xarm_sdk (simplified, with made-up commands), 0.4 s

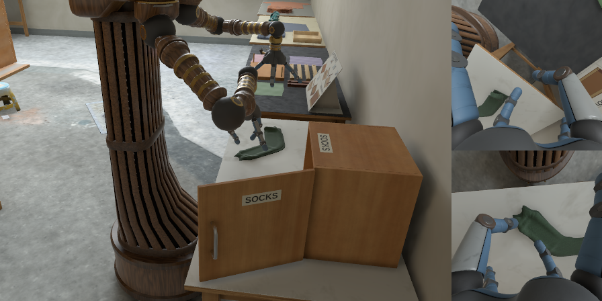R 410 -108 890, 0 0 -100, 77 64 0, 57, tips 0 -38 179, 146 0 157, 0 38 178, -143 0 160. L 514 434 979, 0 0 -100, 6 100 0, 40, tips 0 30 179, 146 0 158, 0 -29 179, -145 0 158. Base. Camera 505 -1692 1655, -10 88 -46, 99 12 2
right.set_servo_cartesian([410.4, -108.1, 890.2, -179.7, 0.0, 129.9])
right.set_gripper_position(249)
right.move_thumb(0.0, -38.5, 178.9)
right.move_index(145.7, 0.0, 157.1)
right.move_middle(0.3, 38.4, 178.5)
right.move_ring(-143.1, 0.0, 160.2)
left.set_servo_cartesian([514.2, 433.6, 978.9, -179.9, -0.1, 176.8])
left.set_gripper_position(173)
left.move_thumb(0.0, 30.0, 179.0)
left.move_index(145.8, 0.0, 157.6)
left.move_middle(-0.2, -29.4, 179.0)
left.move_ring(-145.5, 0.0, 157.7)
base.move(0.0, 0.0, 0.0)

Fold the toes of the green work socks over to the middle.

right.set_servo_cartesian([410.8, -107.7, 867.3, -182.0, 0.2, 129.4])
right.move_thumb(0.0, -38.4, 179.0)
right.move_index(145.5, 0.0, 157.4)
right.move_middle(0.3, 39.1, 179.1)
right.move_ring(-146.8, 0.0, 156.6)
left.set_servo_cartesian([514.3, 433.4, 978.4, -180.0, -0.1, 176.9])
left.set_gripper_position(172)
left.move_thumb(0.0, 30.1, 179.1)
left.move_index(145.6, 0.0, 157.7)
left.move_middle(-0.2, -29.9, 179.1)
left.move_ring(-145.8, 0.0, 157.4)
base.move(-0.1, 0.0, 0.0)
